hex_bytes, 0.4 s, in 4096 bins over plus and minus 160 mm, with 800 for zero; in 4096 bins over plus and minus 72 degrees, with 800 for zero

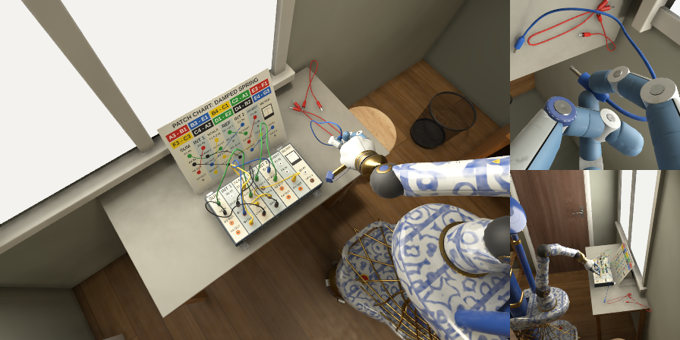R 248 764 399, -14 67 73, -15 -75 65, 15, tips 0 28 102, 9 -2 142, -10 -1 142. Base. Camera 995, 1 93 37, 100 -1 0

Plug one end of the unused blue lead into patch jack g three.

B7F5609D2800800800DB8800800800800800800800800800800800800
